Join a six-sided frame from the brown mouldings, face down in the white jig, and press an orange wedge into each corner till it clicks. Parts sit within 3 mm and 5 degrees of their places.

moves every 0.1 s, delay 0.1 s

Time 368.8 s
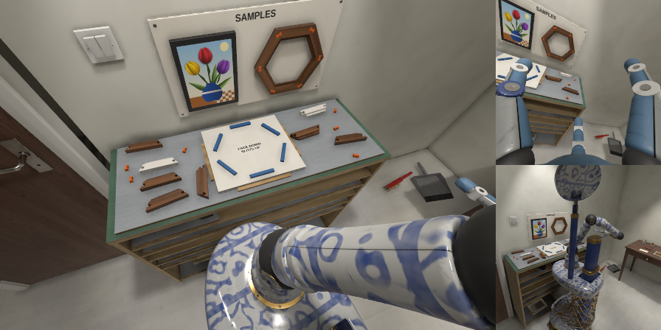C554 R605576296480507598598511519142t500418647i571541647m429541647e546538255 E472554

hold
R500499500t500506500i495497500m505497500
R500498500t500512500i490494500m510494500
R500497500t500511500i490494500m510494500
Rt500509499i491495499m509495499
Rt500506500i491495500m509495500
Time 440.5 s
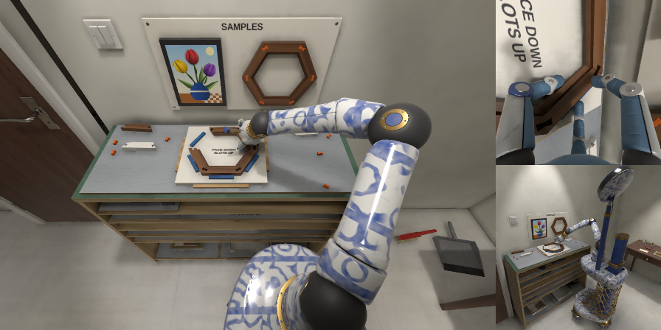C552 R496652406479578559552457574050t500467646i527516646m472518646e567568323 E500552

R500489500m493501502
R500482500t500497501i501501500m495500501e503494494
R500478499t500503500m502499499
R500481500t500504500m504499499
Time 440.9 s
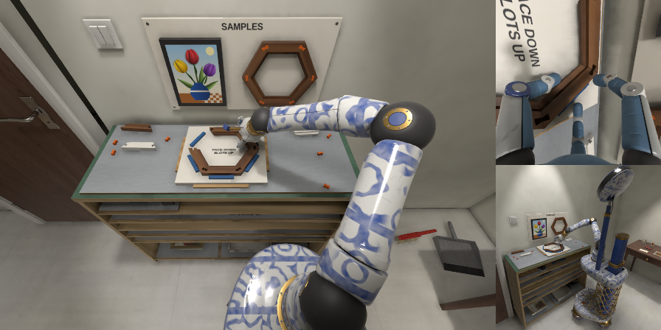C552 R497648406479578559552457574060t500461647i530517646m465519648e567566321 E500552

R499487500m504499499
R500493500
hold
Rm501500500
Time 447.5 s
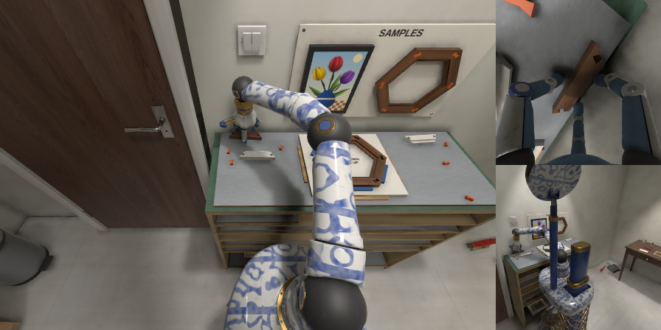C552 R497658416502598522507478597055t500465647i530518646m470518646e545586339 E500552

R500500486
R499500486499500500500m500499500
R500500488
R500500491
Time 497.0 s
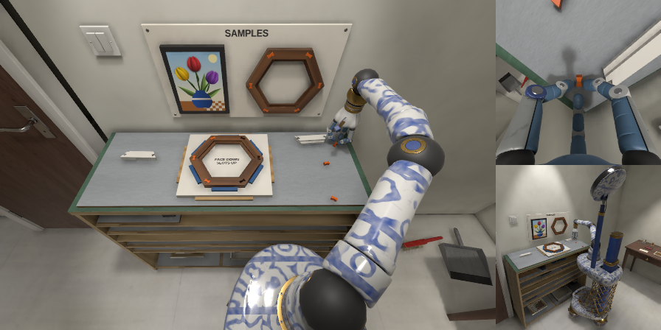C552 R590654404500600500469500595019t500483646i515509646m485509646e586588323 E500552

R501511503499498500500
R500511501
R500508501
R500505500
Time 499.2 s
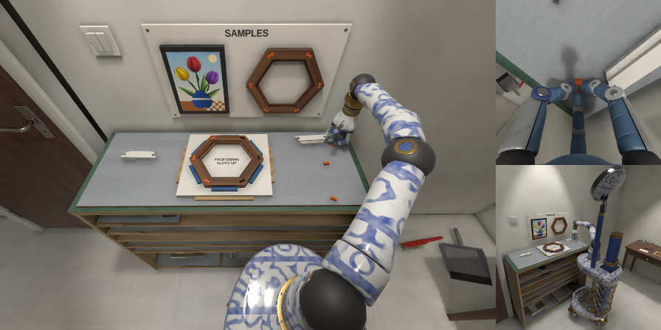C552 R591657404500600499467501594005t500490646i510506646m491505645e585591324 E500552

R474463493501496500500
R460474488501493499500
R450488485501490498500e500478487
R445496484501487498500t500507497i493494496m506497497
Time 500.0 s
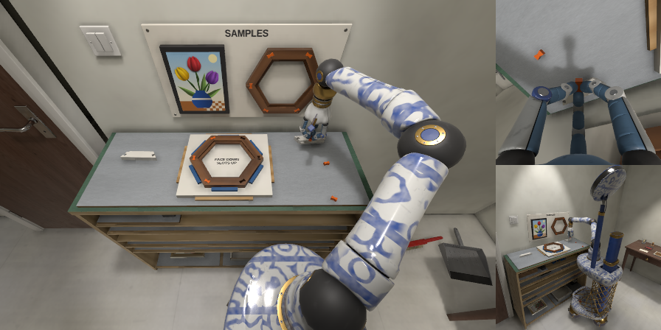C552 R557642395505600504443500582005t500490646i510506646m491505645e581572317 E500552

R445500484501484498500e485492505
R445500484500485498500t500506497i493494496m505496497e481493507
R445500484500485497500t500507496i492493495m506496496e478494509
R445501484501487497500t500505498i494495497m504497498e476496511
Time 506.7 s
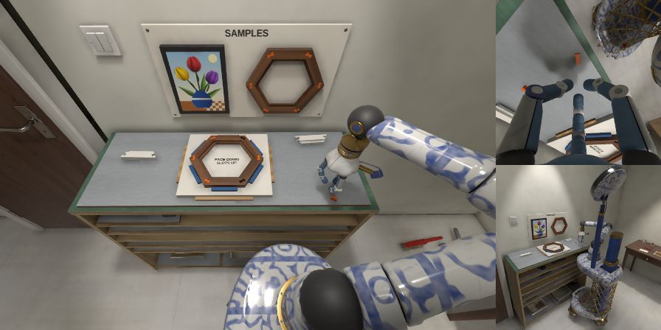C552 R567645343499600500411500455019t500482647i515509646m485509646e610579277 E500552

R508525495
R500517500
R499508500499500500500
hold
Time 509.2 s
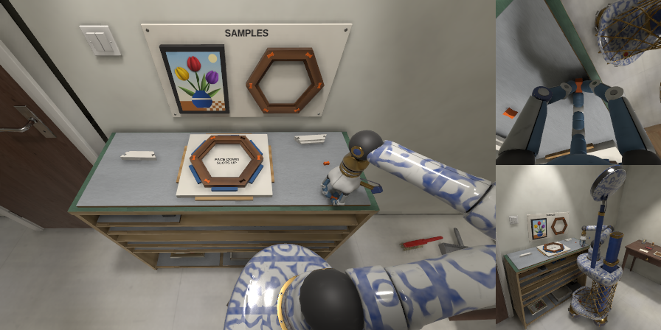C552 R571659341500600500413500450008t500489647i510507647m490506647e614587272 E500552

Rt500505497i494496496m504497497
Rt500509496i490494495m508495495
Rt500510495i488493493m510494494
hold
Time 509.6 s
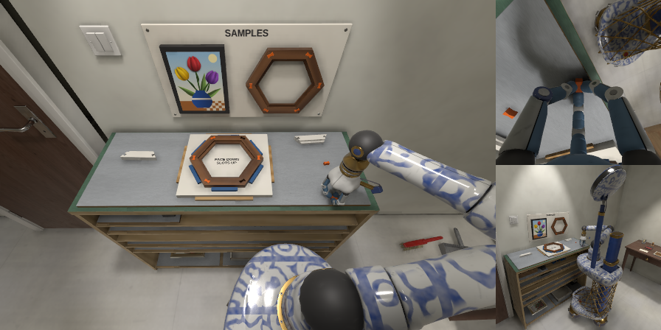C552 R571659341500600500413500450006t500490647i510506646m491505646e614587272 E500552

hold
R500484500e499496498
R497469500500499500500e496489498
R485463502500496500500e492483506
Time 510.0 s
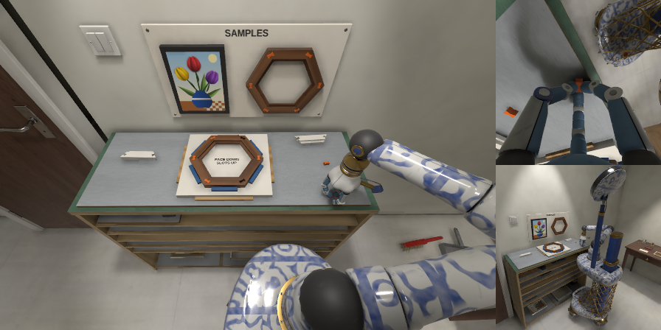C552 R571655341500600501413500450005t500491646i509507646m491505646e614585272 E500552

R469464505500492501500e490483517
R454475507500486502500e489488528
R445489508500481503500e488495538
R441498509501476503500e486501543
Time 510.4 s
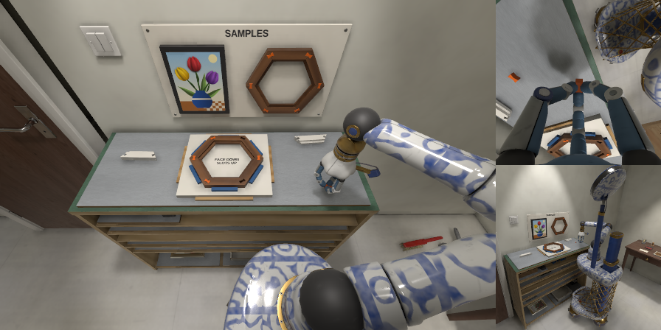C552 R559643343499600501420500440005t500491646i509507646m491505646e610580279 E500552

R440500509502473504500e484504545
R440500508503472504500e481505545
R440500508503472504500e477506545
R439501509503473504500e472506545
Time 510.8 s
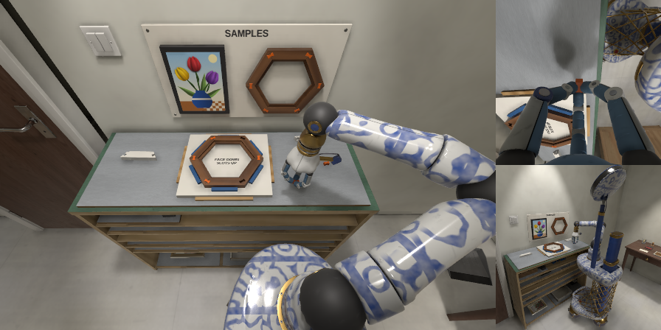C552 R533642346494600502448499414005t500491646i509507646m491505646e603580298 E500552

R440501509504474504500e469506543
R440502508504476504500i490492494e465506541
R442504508504480503500e463506537
R455509507503486502500
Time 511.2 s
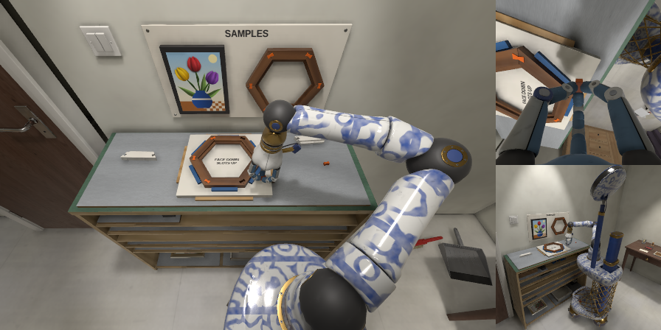C552 R506642350488599503485502401005t500491646i509506646m491505646e589582317 E500552

R471513505502492502500
R486511502
R496506501
hold
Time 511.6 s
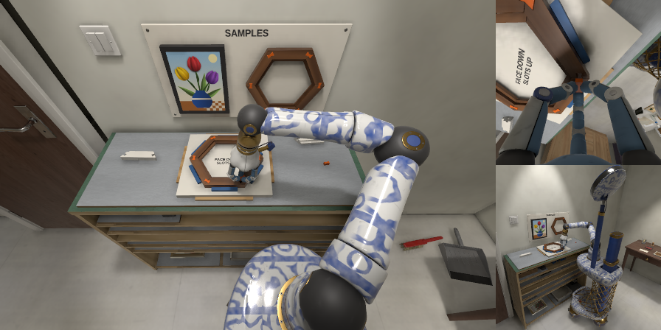C552 R492646352486599504499504400005t500491647i509506646m491505646e579584326 E500552

R501501500
hold
hold
hold
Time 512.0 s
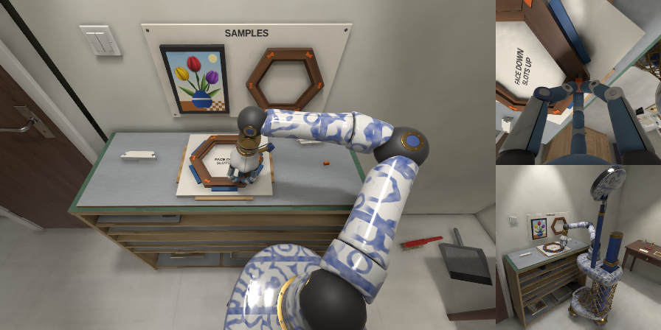C552 R492647352486599504499504400005t500491647i509506646m491505646e579585326 E500552

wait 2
R500503501500499498500
R500506501500499497500
R500505501
R500504500
hold
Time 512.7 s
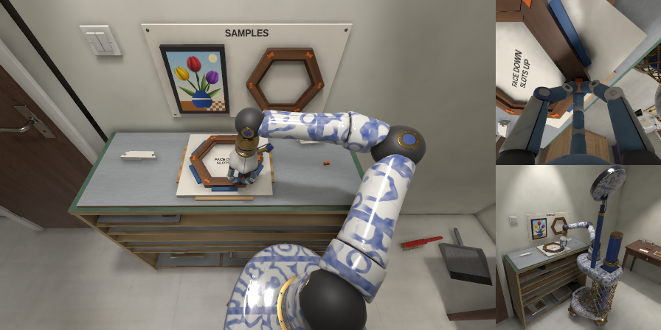C552 R492649353488599504500504400005t500491647i509506646m491505646e578584327 E500552

R500502500
R501501499
R502501499500500499500
R501501500500500498500
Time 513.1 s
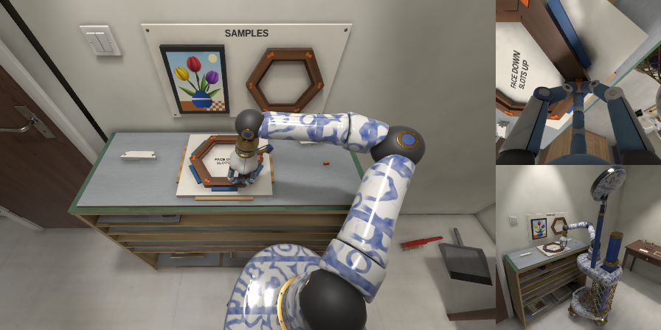C552 R493650352488599504500504400005t500491646i509506646m491505646e577585327 E500552

R500501500499500497500
R499501500499500494500
R498502501498500492500
R498502501498500492500
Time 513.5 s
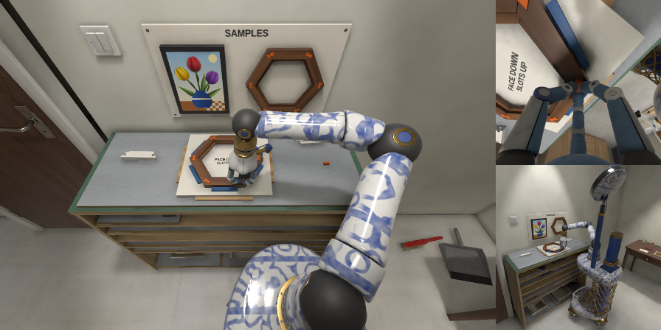C552 R493650352494600503500503400005t500491647i509506646m491505646e574583328 E500552

R498502500498500493500
R498502500e491501505
R499502500
hold
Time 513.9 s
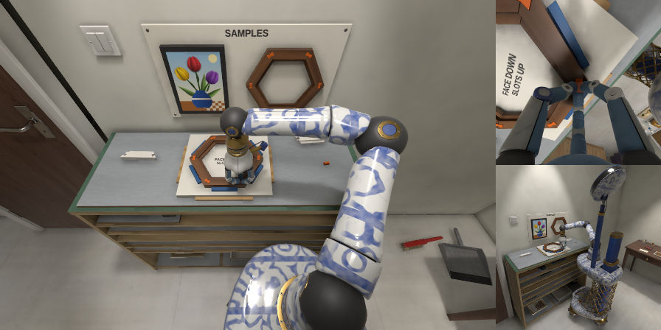C552 R492651353503600501500501400004t500491646i509506646m491505646e568582331 E500552

hold
Rt500504498i495496497m505497497
Rt500501500i499500500m501500500
Rt500499500i501500500m499500500
Rt500498500i501501500m498501500
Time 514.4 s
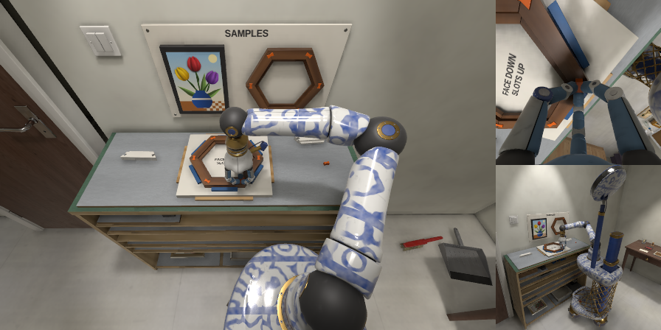C552 R492650353503600501500501400006t500491646i510507647m491506646e568582331 E500552

Rt500497500i502501500m498501500
Rt500496500i503501500m497501500
Rm497502500
Rt500496501i503501501m496502501
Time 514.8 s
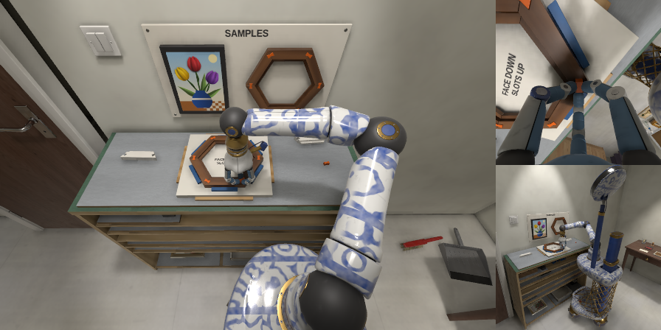C552 R492651353503600501500501400009t500489646i511508646m490506645e568582331 E500552

Ri503502501
Rt500496501i504502501
Rm497502501
Rt500497501
hold
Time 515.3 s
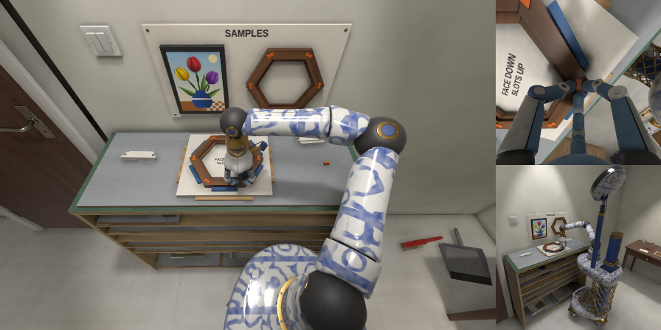C552 R492651353503600501500501400014t500486646i513509646m488508645e568582331 E500552

R502495501t500494502i505502501m494503502
R506483502500501500500m494503502
R519478505500502500500t500497500i501500500m498501501
R536482511500503500500t500501499i498499500m501499500e528498484
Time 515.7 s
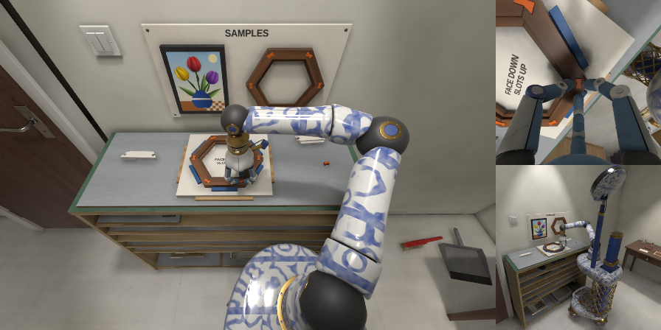C552 R494646353503600501499501400024t500481647i517511647m483510647e571579328 E500552

R549490516500504501500i498498500e536504480
R553496517500505501500m502499500e536505478
R553499516500506500500m501499500e533505477
R553500517500507500500e529506478
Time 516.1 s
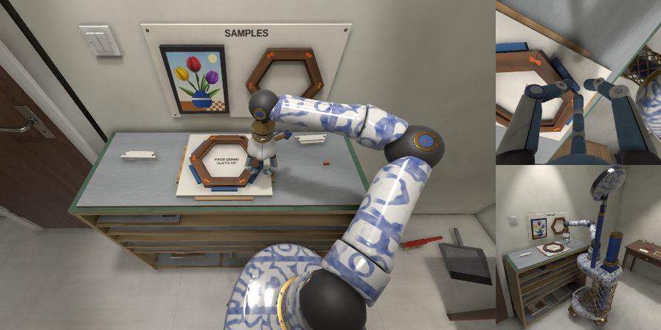C552 R515642360501600500493501400020t500482646i516509647m484509647e587581318 E500552

R553500517500507500500e527507478
R554500517500507500500e523506479
R553500517500507500500e520506481
R553500517500507500500e517506483
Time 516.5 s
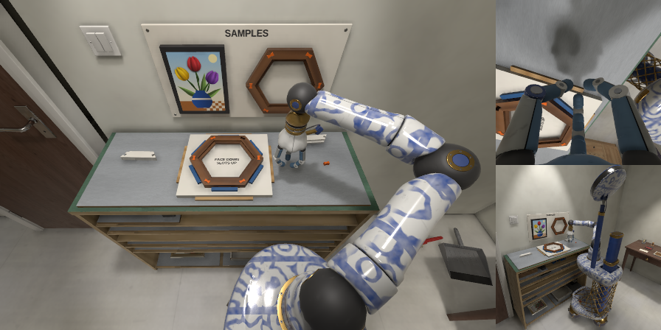C552 R539642367500600500482500402020t500482646i516509647m485509647e597584309 E500552

R553500516500507500500e514506485
R553500516501506499500e512507487
R551505516501505499500
R547514515500504500500
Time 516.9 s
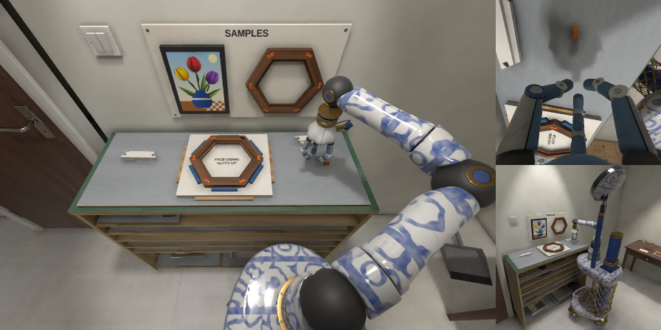C552 R562643374500600500472500404020t500482646i516509647m485509647e603588304 E500552

R535522512
R516526506501501499500e505514500
R502522502e503512502
R499512500
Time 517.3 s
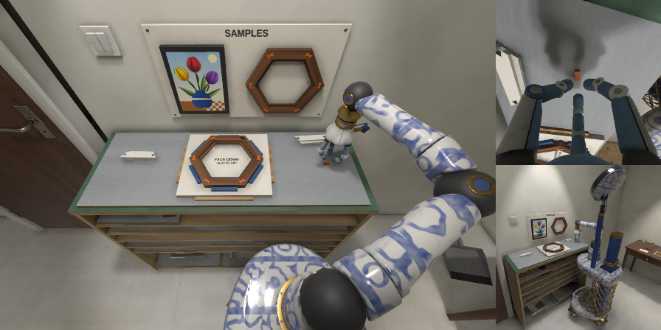C552 R574652378500600500469500405020t500482646i516509647m485509647e605593303 E500552

hold
R499501500500500500500
R499500500
hold
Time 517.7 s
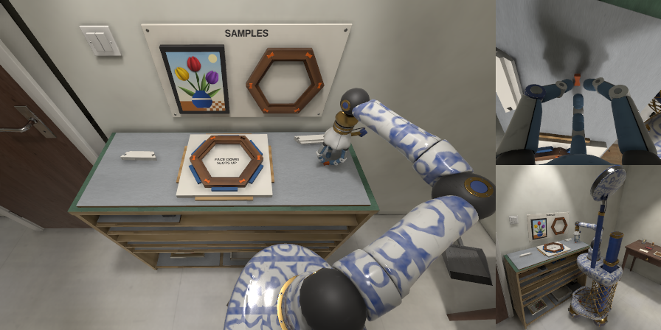C552 R574654378500600500469500405020t500482646i516509647m485509647e605594303 E500552

hold
R500500500
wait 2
R499503500500501500500
R499507501500502500500
R499510501
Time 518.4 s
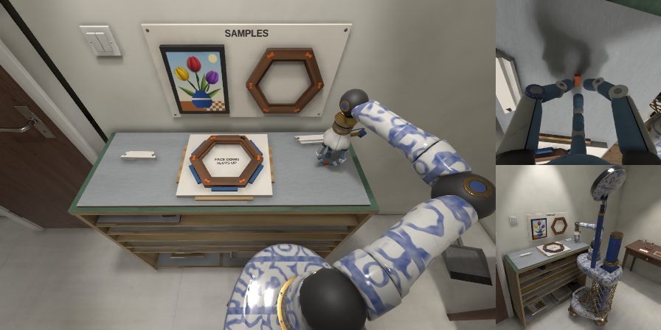C552 R574656378500600500468500405020t500482646i516509647m485509647e605594303 E500552

R499510501500501500500
R500508501
R500505500
hold
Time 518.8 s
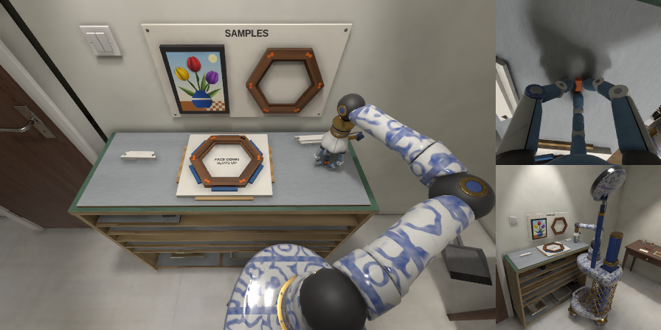C552 R573659378500600500467500405020t500482646i516509647m485509647e605596304 E500552

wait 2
Rt500504500i495498500m505497500
hold
Rt500504501i495497500m505497500
Rt500504500i495497499m505497499
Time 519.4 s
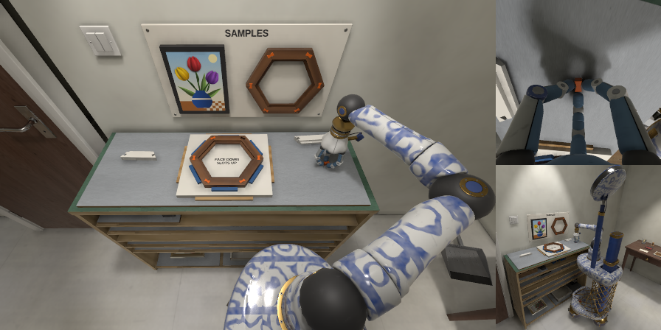C552 R573659378500600500467500405013t500485646i513507647m488507647e605596304 E500552

Rt500505500i495497500m505497500
Ri499499500m505497500
Rt500503498i496497497m504498497
Rt500506496i491495494m508496494
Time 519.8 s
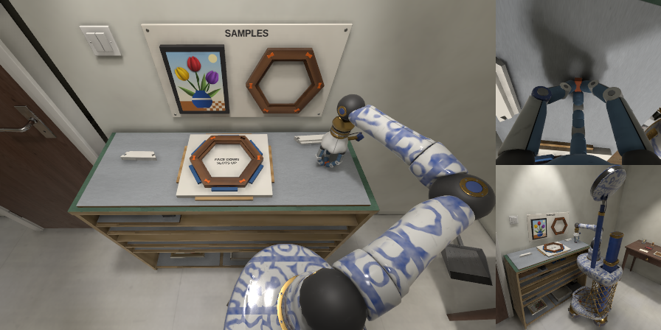C552 R573659378500600500467500405006t500488648i510506648m491505648e606596304 E500552

Rt500508495i489494493m510494493
hold
hold
hold
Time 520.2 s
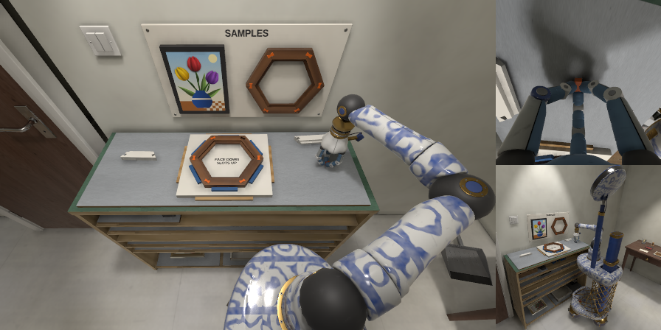C552 R573659378500600500467500405005t500489646i509505646m492504646e606596304 E500552

R500485500i491494495
R498470501e496488501
R488462504500502500500e491485506
R475463508500504500500e485482512
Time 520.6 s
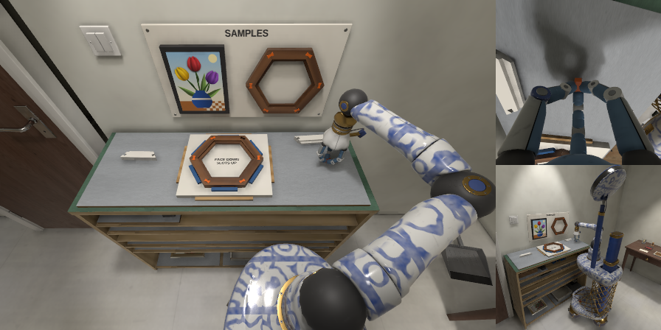C552 R572651379500600500467500406005t500489646i509505646m492504646e603591305 E500552

R461474513501508500500i489494494m510494494e480485519
R451488516502511501500e476491526
R446497518502513501500t500508496e474494527
R445499518503515502500e472495527
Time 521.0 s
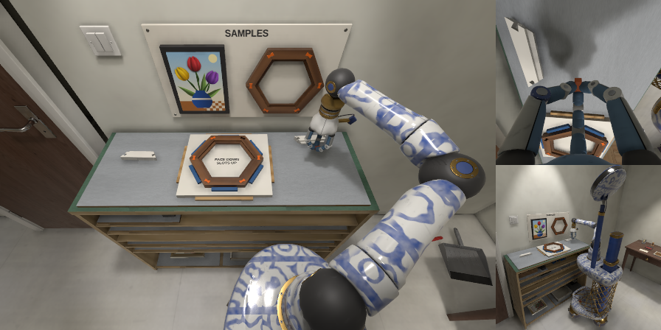C552 R558642384500600502457501410004t500489646i509505646m492504646e596587312 E500552

R446500518504516502500e471496525
R446500518504517502500e469497524
R446500518503517503500e467498524
R446500518503516503500e465500523
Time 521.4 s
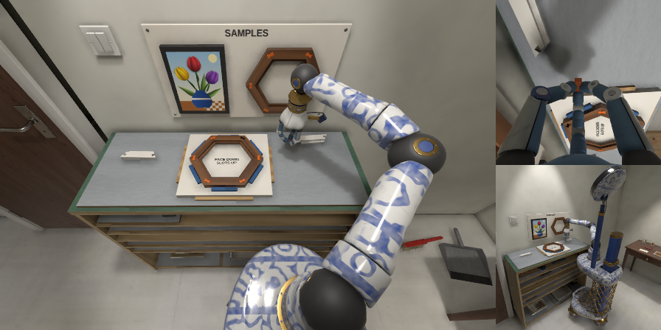C552 R534642392499600506437504423004t500489646i508505646m492504646e583585323 E500552

R447500517503516503500e462500522
R446500517503515503500e460501520
R446501518503513502500e456503519
R449504517503511502500e456505517
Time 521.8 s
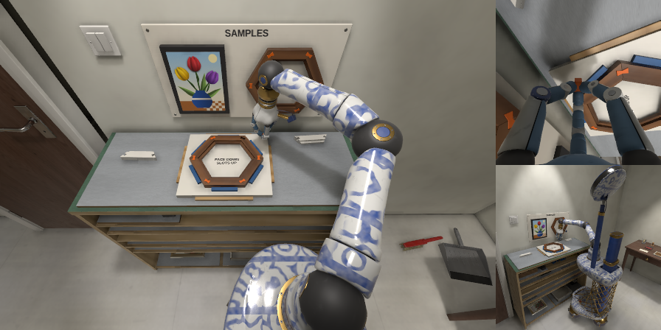C552 R507642401497599511418504442004t500489646i508505646m492504646e561586335 E500552

R460509513502508502500i490493494m511495494e466507512
R475512508502505501500e479508508
R489510504
R497505501501500501500t500506497i492494495m509496495
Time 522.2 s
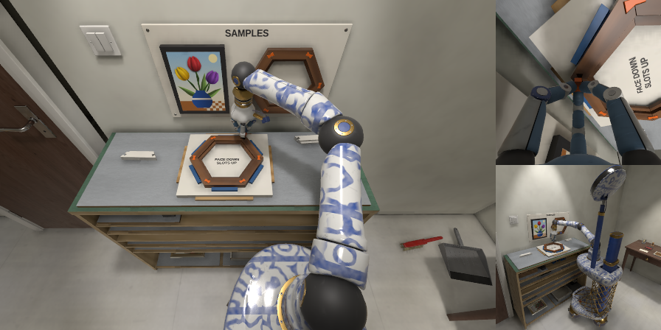C552 R493646406497599513413504451004t500489646i509505646m492505646e551588339 E500552

R500502500t500505498i493495496m507496496
hold
hold
R501500500m507497496
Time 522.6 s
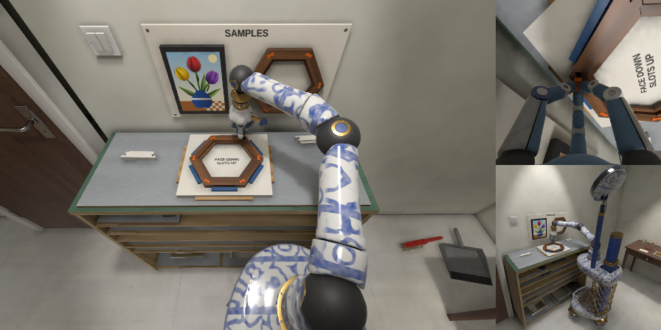C552 R492647406496599514413504451005t500488647i509505646m492504646e551589339 E500552

hold
hold
hold
R501503500499499499500
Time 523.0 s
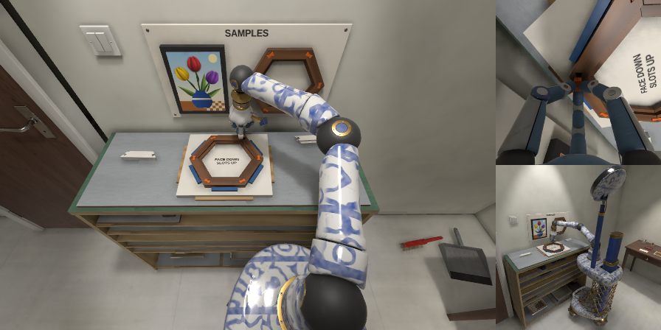C552 R492647406496599514413504451005t500488647i509505646m492504646e551589339 E500552

R502507500
R501507500
R501504499500500499500
R500502499
